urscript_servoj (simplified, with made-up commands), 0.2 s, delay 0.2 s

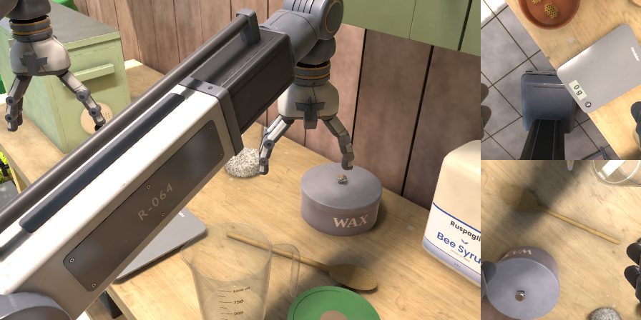R joints 42 107 104 0 -106 -128, 427 -508 214, 1 -1 -100, 7 100 -1, 121, tips 0 -70 146, 12 68 147, -12 68 147. L joints -28 110 150 0 -110 118, 524 -78 263, 0 0 -100, 0 -100 0, 126, tips 0 75 145, 12 -74 147, -12 -74 147. Torso joints 681. Camera -200 -389 619, 85 -2 -53, -3 -100 -3
right: servoj([0.7303, 1.8596, 0.104, -0.0008, -1.8453, -2.2335])
right: rq_move(10)
right: set_thumb([0.000, -0.070, 0.146])
right: set_index([0.012, 0.068, 0.147])
right: set_middle([-0.012, 0.068, 0.147])
left: servoj([-0.4809, 1.9252, 0.150, 0.0006, -1.9250, 2.0518])
left: rq_move(0)
left: set_thumb([0.000, 0.075, 0.145])
left: set_index([0.012, -0.074, 0.147])
left: set_middle([-0.012, -0.074, 0.147])
set_torso([0.681])

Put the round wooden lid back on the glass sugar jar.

right: servoj([0.5510, 1.8111, 0.100, -0.0032, -1.7414, -1.8684])
right: rq_move(44)
right: set_thumb([0.000, -0.058, 0.149])
right: set_index([0.012, 0.058, 0.149])
right: set_middle([-0.012, 0.058, 0.149])
left: servoj([-0.3879, 1.9390, 0.128, -0.0005, -1.9400, 1.9582])
